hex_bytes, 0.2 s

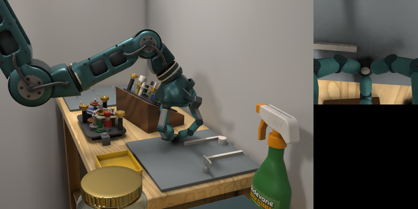R 46 359 798, 0 100 0, -100 0 4, 18, tips 0 -18 136, 15 9 136, -15 9 137. Base. Camera 379, 0 32 95, 100 -1 0

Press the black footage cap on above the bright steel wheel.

8198D36BB7FE8027E4F9880080080081980C8107F480D80F800800800
